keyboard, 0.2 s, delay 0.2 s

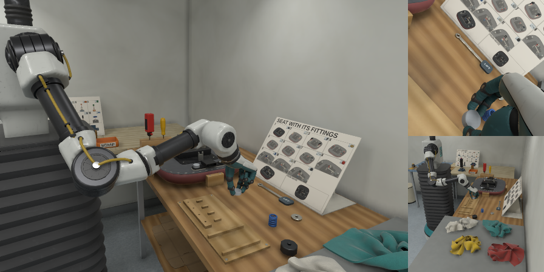R 111 374 747, -1 100 0, 74 0 67, 21, tips 15 30 124, 24 65 125, 6 65 124, -10 42 56, -22 42 51. Base. Camera 473, 0 26 97, 100 -2 0

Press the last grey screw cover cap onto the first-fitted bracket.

> a1 r1 x15 B 3 -1 2.2
